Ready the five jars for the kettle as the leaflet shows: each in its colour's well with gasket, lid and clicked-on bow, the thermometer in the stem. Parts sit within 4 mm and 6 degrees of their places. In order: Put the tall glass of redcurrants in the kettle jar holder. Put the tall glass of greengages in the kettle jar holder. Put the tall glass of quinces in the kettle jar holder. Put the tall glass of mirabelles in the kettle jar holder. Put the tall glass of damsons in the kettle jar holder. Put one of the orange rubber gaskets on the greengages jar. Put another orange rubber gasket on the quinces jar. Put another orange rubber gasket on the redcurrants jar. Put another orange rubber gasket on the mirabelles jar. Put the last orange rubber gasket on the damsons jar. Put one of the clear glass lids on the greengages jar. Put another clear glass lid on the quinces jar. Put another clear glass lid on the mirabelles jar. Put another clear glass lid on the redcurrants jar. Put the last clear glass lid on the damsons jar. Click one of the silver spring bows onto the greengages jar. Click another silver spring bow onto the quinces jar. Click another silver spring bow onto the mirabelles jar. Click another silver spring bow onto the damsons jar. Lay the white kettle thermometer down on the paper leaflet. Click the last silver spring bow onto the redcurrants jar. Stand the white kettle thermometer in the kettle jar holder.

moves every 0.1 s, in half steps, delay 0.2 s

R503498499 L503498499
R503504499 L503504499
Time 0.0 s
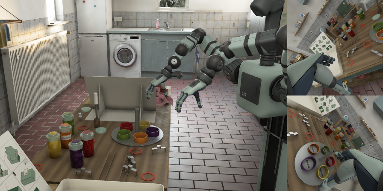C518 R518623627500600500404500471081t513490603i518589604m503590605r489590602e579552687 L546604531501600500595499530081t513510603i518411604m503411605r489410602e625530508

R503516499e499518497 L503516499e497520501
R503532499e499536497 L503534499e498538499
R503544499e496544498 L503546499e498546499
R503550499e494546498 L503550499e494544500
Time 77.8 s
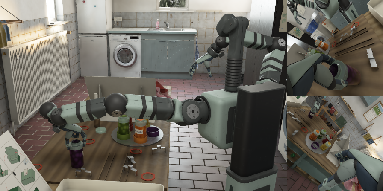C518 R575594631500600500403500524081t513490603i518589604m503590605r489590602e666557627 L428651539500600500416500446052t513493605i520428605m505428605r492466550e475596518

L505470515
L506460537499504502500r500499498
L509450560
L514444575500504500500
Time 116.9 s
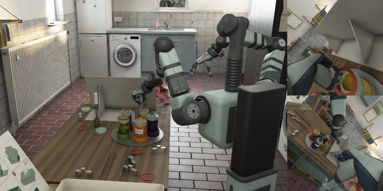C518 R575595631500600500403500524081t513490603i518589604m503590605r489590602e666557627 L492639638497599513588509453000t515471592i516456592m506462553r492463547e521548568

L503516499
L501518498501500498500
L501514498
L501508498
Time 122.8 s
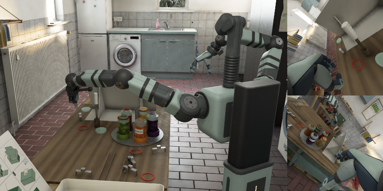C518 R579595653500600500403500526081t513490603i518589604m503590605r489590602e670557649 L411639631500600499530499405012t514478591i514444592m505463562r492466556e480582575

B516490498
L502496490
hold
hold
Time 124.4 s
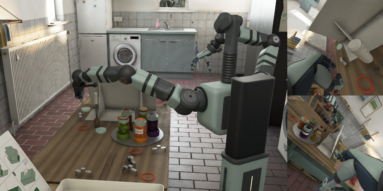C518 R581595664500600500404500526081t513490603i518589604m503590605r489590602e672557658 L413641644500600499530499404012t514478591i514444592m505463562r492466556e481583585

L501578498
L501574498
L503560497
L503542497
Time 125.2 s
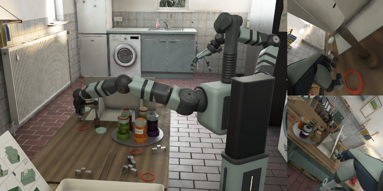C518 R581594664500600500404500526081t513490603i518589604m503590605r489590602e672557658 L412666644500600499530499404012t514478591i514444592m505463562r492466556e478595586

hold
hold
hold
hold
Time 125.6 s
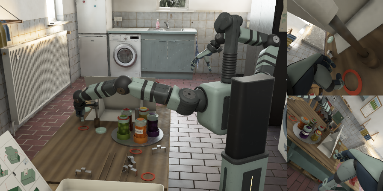C518 R581594664500600500404500526081t513490603i518589604m503590605r489590602e672557658 L412667644500600499529499404012t514478591i514444592m505463562r492466556e477596586

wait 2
L504508500501498498500
L504518500
L503528499
L503534499
L503530499502500501500
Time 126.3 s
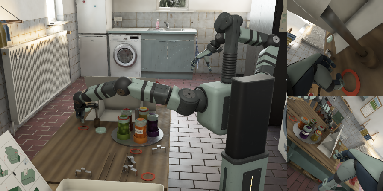C518 R581594664500600500404500526081t513490603i518589604m503590605r489590602e672557658 L413671644501600499530499405012t514478591i514444592m505463562r492466556e477598587

L503522497
L505514498
L504506500
L504502500
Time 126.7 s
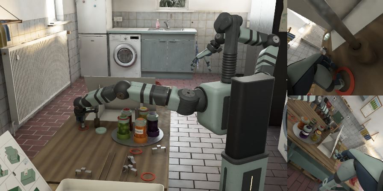C518 R581594664500600500404500526081t513490603i518589604m503590605r489590602e672557658 L413677644500600500530500405012t514478591i514444592m505463562r492466556e476602587

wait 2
Lt500498500i500502500
Lt500495500i500505500
L503498499
Li500505500
Li500505500
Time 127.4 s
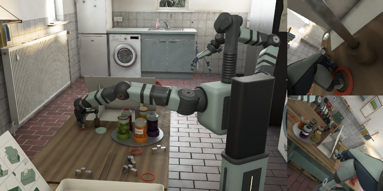C518 R581594664500600500404500526081t513490603i518589604m503590605r489590602e672557658 L413677644500600500530500405008t514475591i515446591m505463562r492466556e476603587

Lt500499500
Lt500498500i500505500
Lt500498500i500505500
Lt500496500
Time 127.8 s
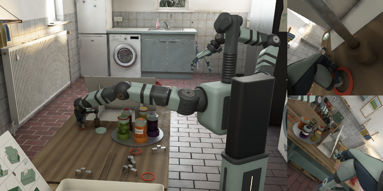C518 R581594664500600500404500526081t513490603i518589604m503590605r489590602e672557658 L413677644500600500530500405002t514472591i515451591m505463562r492466556e476603587

Lt500496500i500504500
Lt500500499i500501499
Lt501498498i501503498m500500499r500500499
Lt501497497i501504497m500500497r500500497
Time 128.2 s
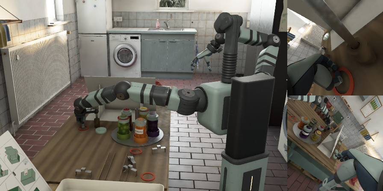C518 R581594664500600500404500526081t513490603i518589604m503590605r489590602e672557658 L413677644500600500530500405000t514470591i516454592m505463562r492466556e476603587

Lt501496498i501504498
Lm500500497
Lt500495498m500500497r500500498
Lt500494498i500505498r500500498
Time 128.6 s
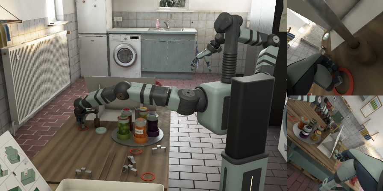C518 R581594664500600500404500526081t513490603i518589604m503590605r489590602e672557658 L413677644500600500530500405000t515471590i516455591m505463559r492466553e476603587

Lt500497498i500503499m500500497r500500498
L503494499t500497499i500502500r500500498
L503490499m500500499r500499499
L503484499
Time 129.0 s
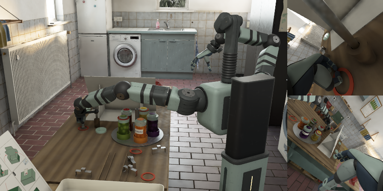C518 R581594664500600500404500526081t513490603i518589604m503590605r489590602e672557658 L413677644500600500530500405000t514471591i516455591m505463556r492466551e476603587

L503480497m500500501
L505478498
L504478500
L503480499
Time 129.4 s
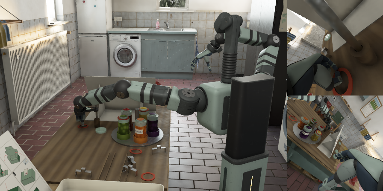C518 R581594664500600500404500526081t513490603i518589604m503590605r489590602e672557658 L413673644500600500530500405000t514471591i516455592m505463556r492465550e477600586

L503484499
L503490499
hold
hold
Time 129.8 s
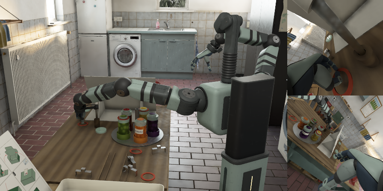C518 R581594664500600500404500526081t513490603i518589604m503590605r489590602e672557658 L413671644500600500530500405000t514471591i516455592m505463557r492465550e477598586

L503486497
L505472493
L510456482502500501500
L516444468
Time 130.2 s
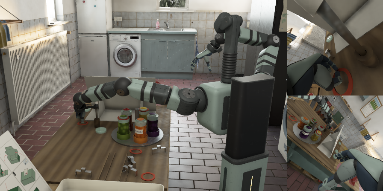C518 R581595664501600500404500526081t513490603i518589604m503590605r489590602e672557658 L413668643500600500530500405000t514471591i516455592m505463557r492465550e477596585

L523436449504500502500
L534436434506500502500
L544442425506500502500t501497499i501503498
L552446427506500502500t501497498
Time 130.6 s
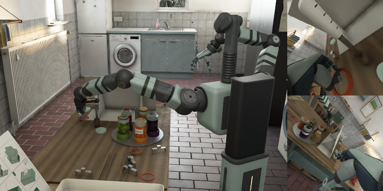C518 R581594664500600500404500526081t513490603i518589604m503590605r489590602e672557658 L417656633499600503530503405000t514471591i516455592m505463557r492465550e480582573

L562450430504500500500t501496498i501504497m500500499r500500499e549430440
L571454439504500500500t501495498m500500498e561416484
L581454451506500500500i501505497r500499498e569412522
L590454466508500501500t501494497m500500498e571420538
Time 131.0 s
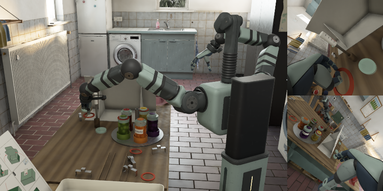C518 R581594664501600500404500526081t513490603i518589604m503590605r489590602e672557658 L430645619498600508530508405000t515471591i516455591m505463556r492465550e491565560

L593460489508502501500m500499498r500499498e569434546
L596466510508502501500t501493497i500506497e567446558
L593472532508502501500e563458572
L588478550506500500500e560468586
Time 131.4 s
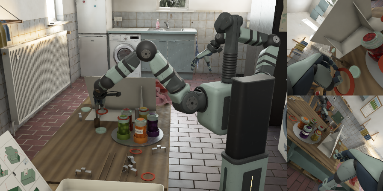C518 R581594664501600500404500526081t513490603i518589604m503590605r489590602e672557658 L450636615496599514531514406000t515471591i516455591m505462553r492464547e507550570

L583488561506500500500e555484597
L574498568506502500500e550500603
L558508563504502500500e537510589
L544516551504500500500e524510558
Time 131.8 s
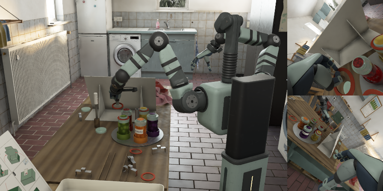C518 R581595664500600500404500526081t513490603i518589604m503590605r489590602e672557658 L467633629495598519530519407000t514471591i516455592m505462553r492464547e520546591

L527520533504500500500
L515520517
L506516507
L504510502
